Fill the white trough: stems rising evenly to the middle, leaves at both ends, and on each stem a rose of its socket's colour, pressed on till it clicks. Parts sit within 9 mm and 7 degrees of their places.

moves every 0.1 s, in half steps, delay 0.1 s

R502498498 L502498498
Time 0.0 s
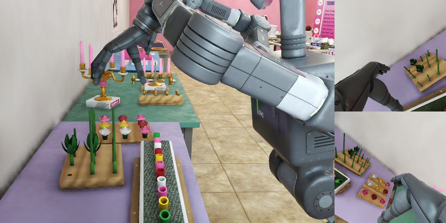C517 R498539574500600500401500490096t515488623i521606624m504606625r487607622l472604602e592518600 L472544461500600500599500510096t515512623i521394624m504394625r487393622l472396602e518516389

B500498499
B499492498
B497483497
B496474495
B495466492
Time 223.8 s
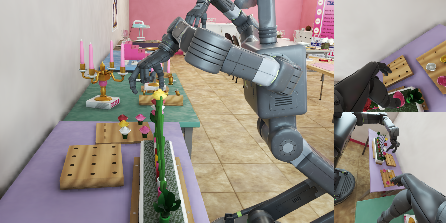C517 R538527646500600500447500415096t515488623i521606624m504606625r487607622l472604602e607520693 L486567529501600492594502533075t515498625i523408625m506408625r490460566l479461560e526523463

L465548584503468504500e457490611
L463550582503468504500e459514616
L463554580501468504500e463532612
L462552578501470504500e472538609
L460554577503472504500e480544610
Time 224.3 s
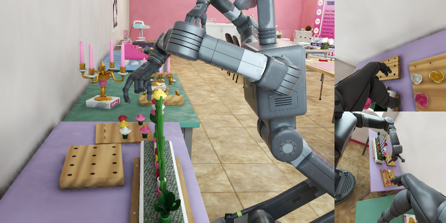C517 R538527646500600500447500415096t515488623i521606624m504606625r487607622l472604602e607520693 L476581552499600494580504560075t515498625i523408625m506408625r490460566l479461560e514523493

L458556575503474504500
L459556571503478504500e493570600
L459556565503480504500e498592593
L465556552502484502500e508586582
L473552537502488502500
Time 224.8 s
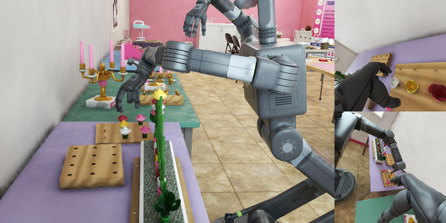C517 R538527646500600500447500415096t515488623i521606624m504606625r487607622l472604602e607520693 L464597572498600496564505577075t515498625i523408625m506408625r490460566l479461560e511540520

L483542520
L495532505500498502500
L498518498
hold
L502498498502500500500
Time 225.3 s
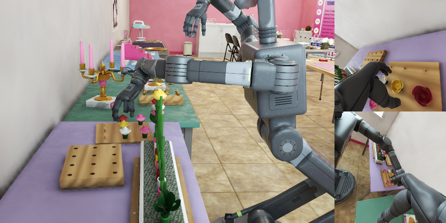C517 R538527646500600500447500415096t515488623i521606624m504606625r487607622l472604602e607520693 L460607577497600495559505581075t515498625i523408625m506408625r490460566l479461560e513550531

hold
hold
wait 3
L502496496
hold
hold
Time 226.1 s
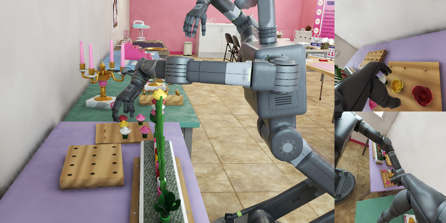C517 R538527646500600500447500415096t515488623i521606624m504606625r487607622l472604602e607520693 L460607577497600496559505581075t515498625i523408625m506408625r490460566l479461560e513550530

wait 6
L500512498t500496500i500506500m500505500
L501526496t500491500i500512500m500511500
L501538496t500489500i500513500m500512500e501538506
L498540498t500490500i500513500m500512500e505546507
L498536498t500490500i500512500m500512500
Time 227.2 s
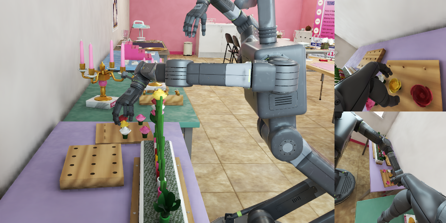C517 R538527646500600500447500415096t515488623i521606624m504606625r487607622l472604602e607520693 L460612577497600496559505581057t515490625i523419625m506418625r490460566l479461560e513554530

L500524498500500500500t500491500i500511500m500512500
Lt500490500i500511500m500512500
L502502498t500489500i500510500m500511500
Lt500489500i500505500m500505500
Lt500499500i500500499m500500499
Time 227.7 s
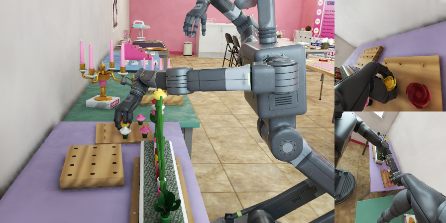C517 R538527646500600500447500415096t515488623i521606624m504606625r487607622l472604602e607520693 L460618577498600496559505581023t515475625i523437625m506437625r490460566l479461560e514559531

Lt501497499i500502499m500501499r500500499l500500499
Lt501496498i499504499m500503499r500500497l500500497
Li500505500
Lm500503499r500500497l501500497
Lr500500497
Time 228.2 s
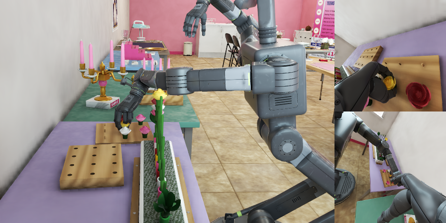C517 R538527646500600500447500415096t515488623i521606624m504606625r487607622l472604602e607520693 L460618577498600496559505581019t515472624i524438625m507439625r490460563l478461557e514559531

Lr500499498l500499498
Li499503499r500499498
L502494498
L502478498
L502460498
L501438494
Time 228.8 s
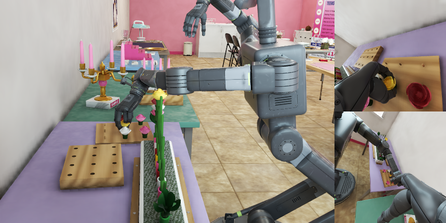C517 R538527646500600500447500415096t515488623i521606624m504606625r487607622l472604602e607520693 L459617577497600496559505581019t515473624i524439625m507440625r490459560l478460554e514558531

L500424486502502500500
L496414467504504501500e486444454
L495410447504506501500e484438433
L495416429506506501500e487442414
L497426417506506501500e492448404
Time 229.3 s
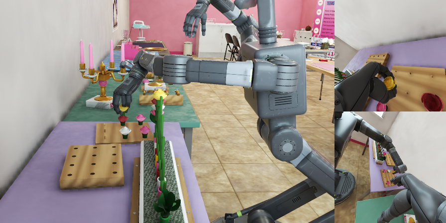C517 R538527646500600500447500415096t515488623i521606624m504606625r487607622l472604602e607520693 L459597571497600498561504579019t515473624i524439625m507440625r490459560l478460554e511546521

L498436407506506503500e499454399
L498442403506506503500t501495499i499504499m500501500r499499499l500500499e510448394
L503452400506508501500t501494499m500502500e518454391
L505456396506508501500r500499498l500499499e524470390
L506462394508508501500e530486391
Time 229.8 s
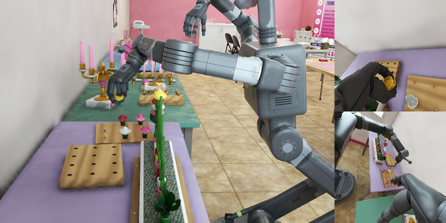C517 R538527646500600500447500415096t515488623i521606624m504606625r487607622l472604602e607520693 L458581547495600504566500575018t515472624i524439625m507440625r490458559l478460554e512533492

L506464392508508503500l501499499e538494390
L510470392508508503500e546496395
L512472393508510503500
L516476393508510503500
L518480391508510501500
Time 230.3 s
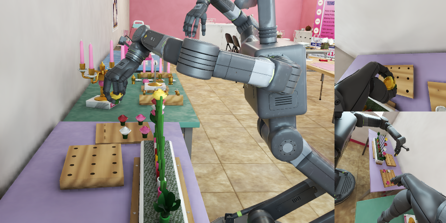C517 R538527646500600500447500415096t515488623i521606624m504606625r487607622l472604602e607520693 L460572519493599512572497569018t515472624i523439625m507440625r490458558l479458553e523531463

L518482389508508501500
L520484390508508503500
L522486390508510503500
L526488390510510503500
L528490391510510503500
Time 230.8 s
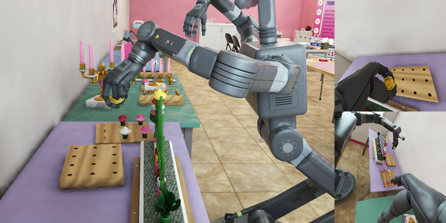C517 R538527646500600500447500415096t515488623i521606624m504606625r487607622l472604602e607520693 L465568490492598520578494562018t515472624i523439625m507440625r490458558l479458552e543536441

L528492393508510503500
L528494393508510503500
L532496393508510503500
L534498393508508503500
L536500394508508503500
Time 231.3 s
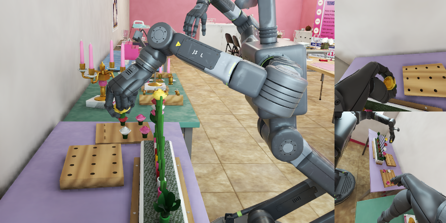C517 R538527645500600500447500415096t515488623i521606624m504606625r487607622l472604602e607520693 L473566462491596528584491554018t515472624i523439625m507440625r490458558l479458552e566542428

L537502398508508503500
L541504398508508503500
L541506398506508503500
L543508399506508503500
L547512403506508501500i499505498
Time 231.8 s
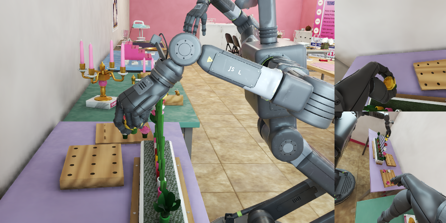C517 R538527645500600500447500415096t515488623i521606624m504606625r487607622l472604602e607520693 L484567434491593536588490547018t515472624i523439625m507440625r490458558l479458552e584546424

L549514403506506501500e535510496
L550516408504506502500e531512498
L549518416504506502500e525510497
L543520431e520506499
L537524448502502500500e516506498
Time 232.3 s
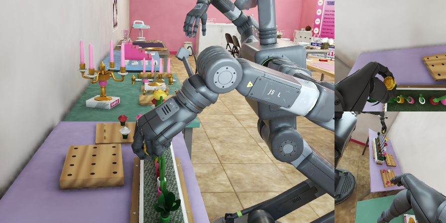C517 R538527645500600500447500415096t515488623i521606624m504606625r487607622l472604602e607520693 L497572409492591541591490541017t515472624i523440624m507440625r490458558l479458552e593549424

L526528473
L515530492500502500500
L505530507
L498526514
L498516512
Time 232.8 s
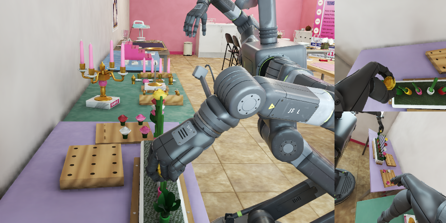C517 R538527645500600500447500415096t515488623i521606624m504606625r487607622l472604602e607520693 L503579402492590542591490539017t515472624i523440624m507440625r490458558l479458552e598550424

hold
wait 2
L498498502
Li500503500m499503499
L496498503
L495498505
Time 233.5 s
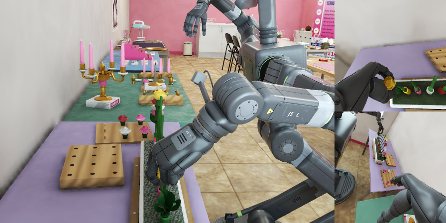C517 R538527645500600500447500415096t515488623i521606624m504606625r487607622l472604602e607520693 L503582403492590542591490539017t515472624i524439625m506440625r490458558l479458552e599550424

Lt500496500m500501499
Lt500497500i499503499l500501500
Lr500500501l500501501
hold
Lm500501500
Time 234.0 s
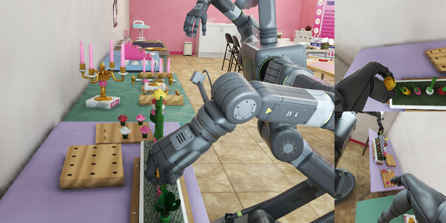C517 R538527645500600500447500415096t515488623i521606624m504606625r487607622l472604602e607520693 L503582404492590542591490539019t515473624i523439625m506440625r490458558l479459553e598550424

hold
hold
hold
hold
L497502508492500499500
L496504514486500500500
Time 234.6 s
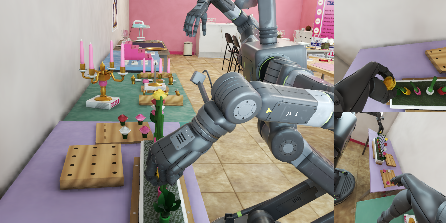C517 R538527645500600500447500415096t515488623i521606624m504606625r487607622l472604602e607520693 L503582404492591542591490539019t515473624i523439625m506440625r490458559l479459553e598550424

L496504512488500500500
L497504508
L499506504
L499506504
L499506506
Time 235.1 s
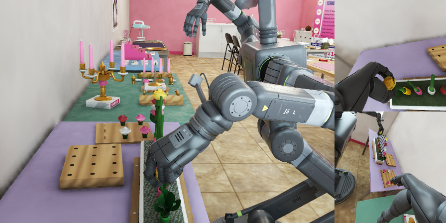C517 R538527645500600500447500415096t515488623i521606624m504606625r487607622l472604602e607520693 L502584405492593535591493540019t515473624i523439625m506440625r490458559l479459553e600550424

L497506506
hold
hold
hold
L500498502
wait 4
L500502502t500498500i500501500
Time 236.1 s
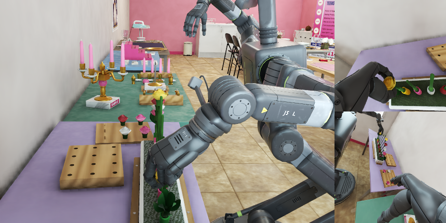C517 R538527645500600500447500415096t515488623i521606624m504606625r487607622l472604602e607520693 L502585406492593535591493540019t515473624i523439625m506440625r490458559l479459553e601550424

L499504504t499500500i500501500m500501500
L499504504t500501500i500499500m500499500
Lt500501500i500498500m500498500
Lt501502500i500497500m500497500
L498496502t500503500i500497500m500497500
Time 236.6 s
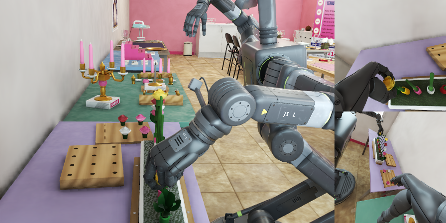C517 R538527645500600500447500415096t515488623i521606624m504606625r487607622l472604602e607520693 L502586407492593535591493540023t514475625i523437625m506438625r490458559l479459553e601550424

L499488496502500498500t500508500i500490500m500489500r500500502l500501502
L499480490506502497500t500512500i500485500m500484500l500501504
L502472486509504495500t501513500i500484500m500483500
L502466484511504495500t501507500r500500502l500501504
L502470486509502495500l500500502
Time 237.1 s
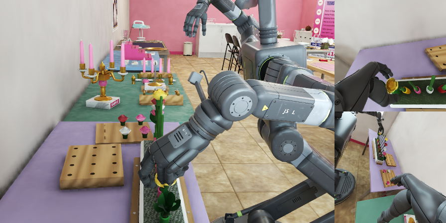C517 R538527645500600500447500415096t515488623i521606624m504606625r487607622l472604602e607520693 L502581404495591540592488538054t515489625i523420625m506420625r490458561l478461557e598550424

L501478490507502495500r499500502
L501486494r499500502l501500501
Lr500500502
hold
Lr500501501
hold
Lr500501501
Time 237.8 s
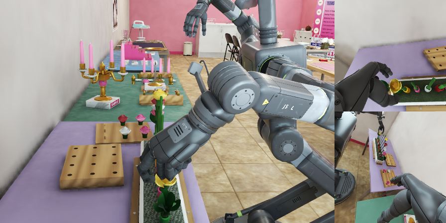C517 R538527645500600500447500415096t515488623i521606624m504606625r487607622l472604602e607520693 L503577402498590544592485536057t515490625i523417625m506417625r490459565l479461560e594549424

Lt500497500i500503500m500503500r500501501
Lt500492500i500508500m500508500
Lt500488500i500512500m500512500
Lt500489500i500512500m500512500
Lt500489500i500512500m500512500
Lt500490500i500505500m500505500
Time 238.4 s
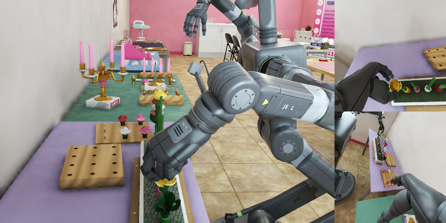C517 R538527645500600500447500415096t515488623i521606624m504606625r487607622l472604602e607520693 L503577402498590544592485536028t515476625i524433626m506433625r490460566l479461560e594549424

Lt500496500i500504500m500505500
Lm500501500
Lt500495498i500505499m500504499r500500499l500500499
Lt500498500i500501500m500501500r500500501l500499500
Lt500496499i500502499m500502499r501500500l500500499
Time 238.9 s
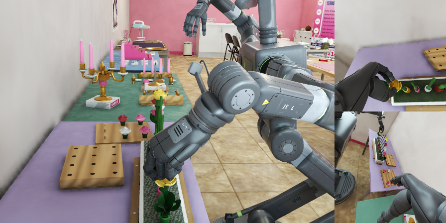C517 R538527645500600500447500415096t515488623i521606624m504606625r487607622l472604602e607520693 L503577402498590544592485536016t516469624i524439625m506438625r490460565l479461559e594549424

L500502502t499501500i500499500m500499500r500500501l500500501
L500508502500498502500
L499510504
L499510506
L499510508
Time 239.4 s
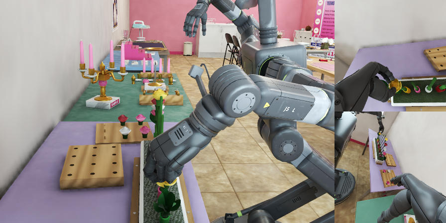C517 R538527645500600500447500415096t515488623i521606624m504606625r487607622l472604602e607520693 L503579402496590544592486537017t515469624i524438625m506437625r490460566l478461560e595549424

L499512508t501495499i500501499m500502499r500500499l501500499
Lt501493499i500502500m500504499r500500497l501500497
L499510506i500502500
Lt501494499r500500497l500500497
hold
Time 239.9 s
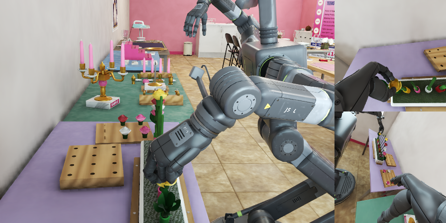C517 R539527645500600500447500415096t515488623i521606624m504606625r487607622l472604602e607520693 L503579403496590544592486537017t515469624i524438625m506435625r490460564l479461557e596549424

Lr500499498l500499498
Lr500499498
hold
Ll500500499
L499508504t500496499m500504499
L498492498t500499500i500501500m500501500
L499472492500502498500t500501500i500499500m500499500l500500501
L499450494t500502500i500498500m500498500
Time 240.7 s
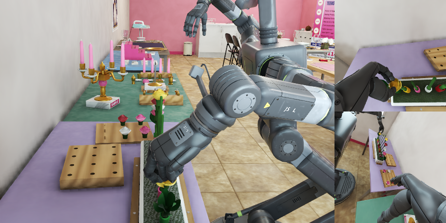C517 R538527645500600500447500416096t515488623i521606624m504606625r487607622l472604602e607520693 L503578402497590544592485537015t515468624i524439625m506436625r490459561l478460554e595549424

L501436508498504502500t500508500i500491500m500492500r500500502l500500502
L501430538494506501500t500513500i500486500m500488500r500501503l501501503
L502428565492506501500t500517500i500483500m500484500r500501503
L499434585492508501500t500518500i500483500m500483500r500500502l501501502
L498444596492510503500t500517500i500484500m500485500r500500502l500500502
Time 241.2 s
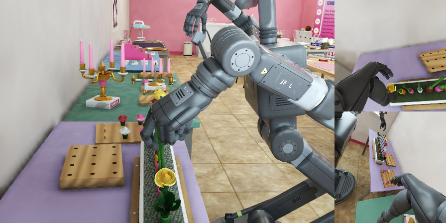C517 R538526645500600500447500415096t515488623i521606624m504606625r487607622l472604602e607520693 L503561411497592540593488534049t515484624i524421625m506420625r490460564l479461558e593548424

L495454604492510503500i500490500m500491500r500500502
L494462606492510503500
L494470610490512503500
L494476610490512503500
L491480614490512503500
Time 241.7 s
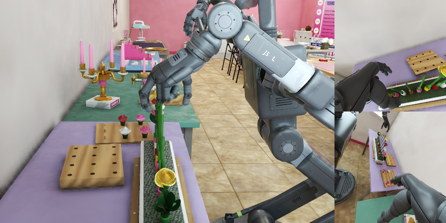C517 R538527645500600500447500415096t515488623i521606624m504606625r487607622l472604602e607520693 L502551438498595531597494525075t515498624i524409625m506408625r490460566l479461560e592547424

L489486614490514503500
L489492614488514502500
L489496614488514502500
L487500615487514504500e442478509
Re502498500 L488504611487514504500e440472512
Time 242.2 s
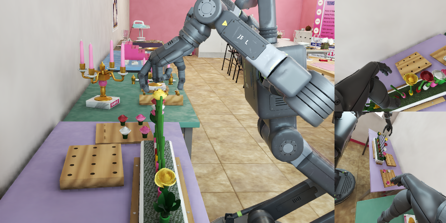C517 R538527645500600500447500415096t515488623i521606624m504606625r487607622l472604602e607520693 L500549468498598520599499514075t515498624i524409625m506408625r490460566l479461560e581544424

L488508609487514504500e435470520
L488512611485514504500
L485514613486516502500
L486518611488516502500
L486522609487514504500
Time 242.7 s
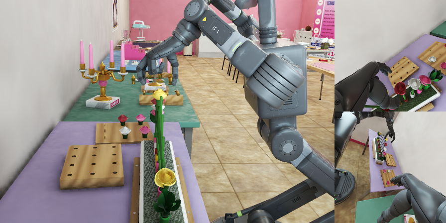C517 R538527645500600500447500415096t515488623i521606624m504606625r487607622l472604602e607520693 L496552498497600507600503500075t515498624i524409625m506408625r490460566l479461560e561536430

L486526609487514504500e410472559
L486528607487514504500e415470566
L486530607485516504500
L484534605485516504500
L485536603487514504500
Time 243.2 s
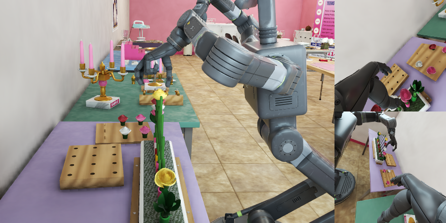C517 R538527646500600500447500415096t515488623i521606624m504606625r487607622l472604602e607520693 L492560526494600494599505486075t515498624i524409625m506408625r490460566l479461560e537529447

L485540603487514504500e432492592
L483542601487514504500e441492597
L483544599487514504500
L483546597489512505500
L484550595489512505500
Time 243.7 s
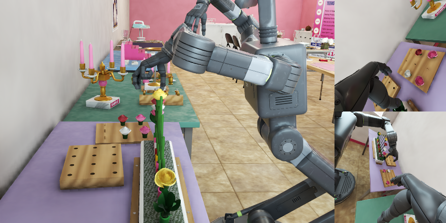C517 R538527646500600500447500415096t515488623i521606624m504606625r487607622l472604602e607520693 L486573556489598482596506472075t515498624i524409625m506408625r490460566l479461560e517528478

L484550593489512505500
L484552593491512505500e477514600
L482556592491512505500
L481558588492510503500
L481560584492510503500
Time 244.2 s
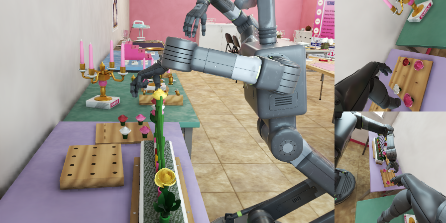C517 R538527646500600500447500415096t515488623i521606624m504606625r487607622l472604602e607520693 L481586579484595474592506462075t515498624i524409625m506408625r490460566l479461560e511532500

L482562580494508503500e499550589
L484560575496508503500e502574577
L486554561496506503500e508584566
L488544543496504503500e512576550
L493536523e508554529
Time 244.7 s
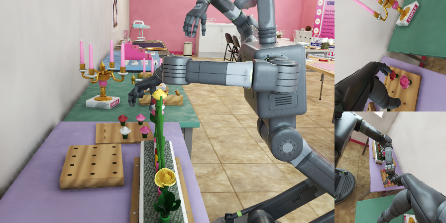C517 R538527646500600500447500415096t515488623i521606624m504606625r487607622l472604602e607519693 L476602599480593469590505456075t515498624i524409625m506408625r490460566l479461560e511548522

L497528510e506540513
L498514502e503522504
hold
hold
hold
hold
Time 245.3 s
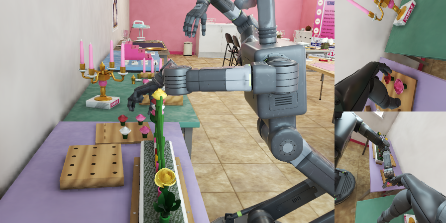C517 R538527646500600500447500415096t515488623i521606624m504606625r487607622l472604602e607520693 L475607601479593469589505455075t515498624i524409625m506408625r490460566l479461560e512557526

hold
L502498496
L505498495
L505496495
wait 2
L502498498
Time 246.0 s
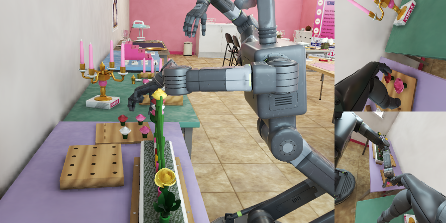C517 R538527646500600500447500415096t515488623i521606624m504606625r487607622l472604602e607520693 L476607601479593469589505455075t515498624i524409625m506408625r490460566l479461560e512557525

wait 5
L500512498t500494500i500503500m500503500
L500528498t500489500i500509500m500509500
L501540496500502498500t500486500i500512500m500512500e506536501
L502542496t500488500i500512500m500512500e508546499
L501534496t500489500i500512500m500512500e508536501
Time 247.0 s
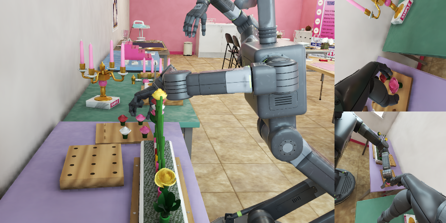C517 R538527646500600500447500415096t515488623i521606624m504606625r487607622l472604602e607519693 L476615601480593469589504455049t515484624i524421625m506420625r490460566l479461560e513564525

L500524498t500491500i500512500m500512500
L502512498t500491500i500512500m500512500
Lt500491500i500512500m500512500
Lt500491500i500506500m500505500
Lt500501500i500501499m500501499
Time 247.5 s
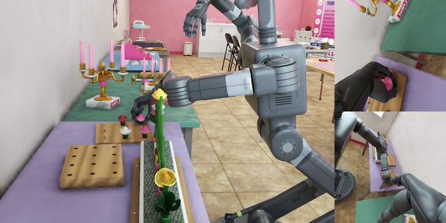C517 R538527646500600500447500415096t515488623i521606624m504606625r487607622l472604602e607519693 L476619601480593469589504455020t515472624i524438626m506436626r490460566l479461560e514567525

Lt500499499i499501499m500502498r500500499l500500499
L500496498t501497498i499502499m500504498r500500497l501500497
Lt501494498i499505499m500505499
Lt500495499r500500497l501500497
Lr500500497
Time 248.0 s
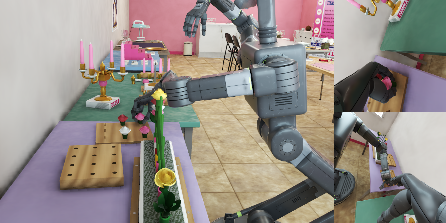C517 R538527646500600500447500415096t515488623i521606624m504606625r487607622l472604602e607519693 L475619600480593469589504455014t516469623i523441624m506439625r490460563l479461557e514566525

Li500501500r500500497l500500498
Lt500497500r500500497l500500498
L502494498t500499500m500502499r500499498l500499498
L502478498i500501500
L500458498t500498500r499498500l500499500
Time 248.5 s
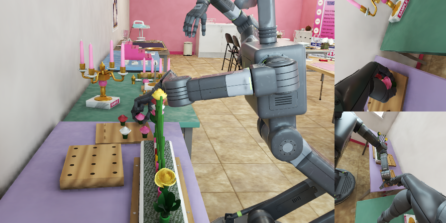C517 R538527646500600500447500415096t515488623i521606624m504606625r487607622l472604602e607519693 L476618600480593469589504455015t515470624i523441625m506439625r491460559l479460554e514566525

L501436496502498500500t500497500
L501418490e489448494
L502400482502498498500e488434486
L503390474502496498500e489432478
L507390463504496501500e492418471
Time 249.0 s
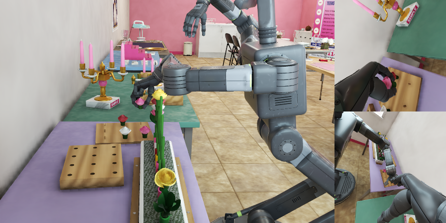C517 R538527646500600500447500415096t515488623i521606624m504606625r487607622l472604602e607520693 L475598598481593470590504456015t515470624i523441625m506439625r490458559l478459554e512556522

L508394453504496501500e494412455
L508400440504496499500e498424449
L509408431502494498500
L510412423504494499500t500496499i500502500m500503500
L513422417504496499500t500495499i500503500
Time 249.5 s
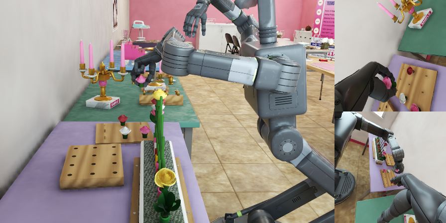C517 R538527646500600500447500415096t515488623i521606624m504606625r487607622l472604602e607519693 L478571584482594473591506460015t515470624i523441625m506439625r490458559l478459554e510537509

L512428411504496499500t500494499i500503499m500504499r500500499l500500499
L512434405504494499500i499504499m500504499
L513440399504494499500m500505498r500499498e519478414
L516448395504494499500e526480409
L516454393504494499500e532484407
